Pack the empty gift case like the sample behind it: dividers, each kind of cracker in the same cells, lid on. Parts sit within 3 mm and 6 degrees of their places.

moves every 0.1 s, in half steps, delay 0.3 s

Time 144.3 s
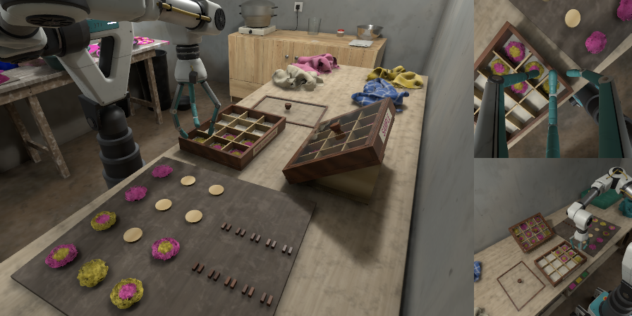C533 R468595428501600495404503527061t500460700i535520700m527485666e432501353

R419506431531500509500e332556422
R437520446523500508500
R462532468
R482536485
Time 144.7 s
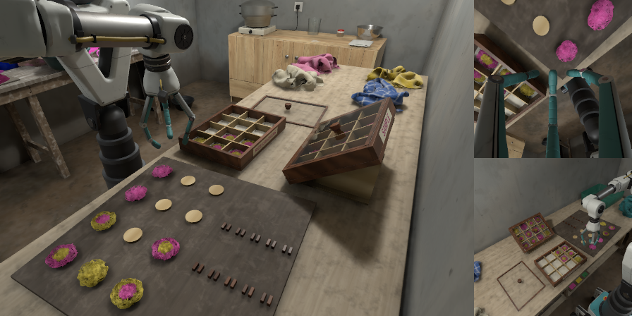C533 R454594417497599514403493525061t500460700i535520700m527485666e410508337

R492528497502500502500
hold
hold
hold
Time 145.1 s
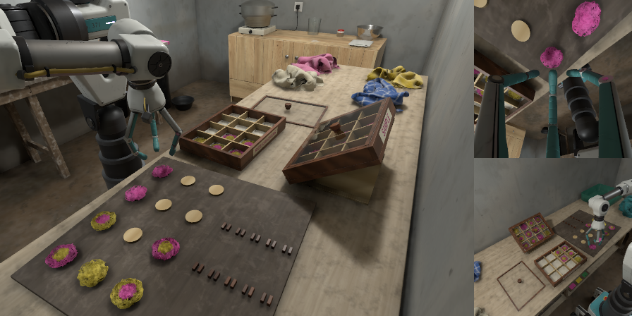C533 R447600411494597522404489524061t500460700i535520700m527485666e394516331

hold
Rt500498500i502501500
hold
Rt500498500
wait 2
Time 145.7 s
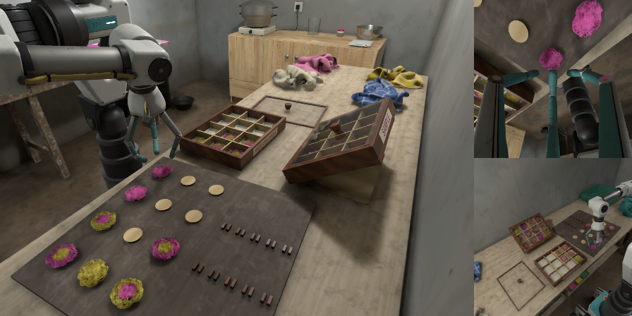C533 R447600411494597522404488524062t500459700i535520700m527485666e393516331

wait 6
R501498504
hold
hold
hold
hold
R505506495
R510514485
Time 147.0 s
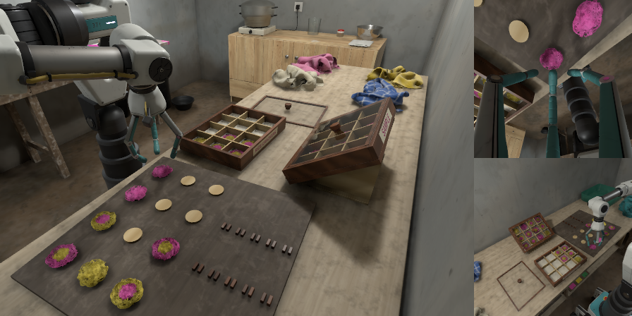C533 R448600411494597522404488524064t500458700i536521700m527485666e394516331

R514524476
R516530474
R511532479
R506530489
R503520496
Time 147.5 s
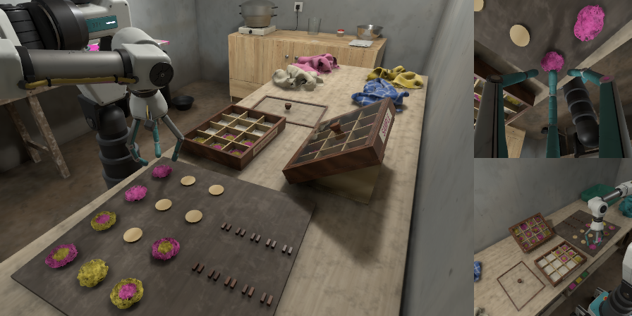C533 R449603409494597522404488524064t500458700i536521700m527485666e393518330

hold
hold
hold
hold
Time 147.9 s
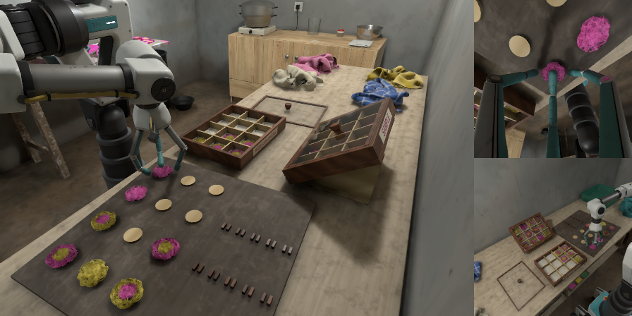C533 R450608406493597522404488524064t500458700i536521700m527485666e392521330

Rt500506500i494496500
hold
Rt500506500i494497500
Rt500504500
Rt500506500i496498499
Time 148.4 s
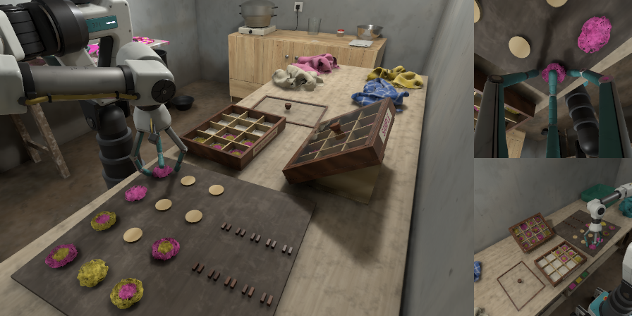C533 R450608406494597522404488524059t500461700i533519700m527485666e393521330

Rt500507500i495496499
Rt500507499i494494499
Ri495492499
Rt500504499i496491499
